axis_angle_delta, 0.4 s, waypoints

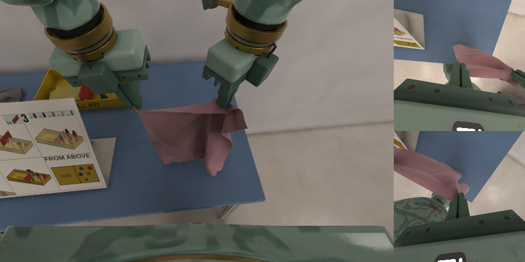R 342 -52 343, 5 12 -99, 74 -67 -4, 2. L 334 115 346, 11 -11 -99, 2 -99 11, 2. Base. Head 0 57. Camera 110 0 592, 54 0 -84, 0 -100 0

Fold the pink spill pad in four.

right position: -0.4 -0.2 2.8; rotation: 0.62 0.71 -0.32 0.2; gripper: 0.0
left position: -0.4 -0.2 2.8; rotation: 0.13 -0.68 -0.72 0.7; gripper: 0.3
base: 0.0 0.0 0.0
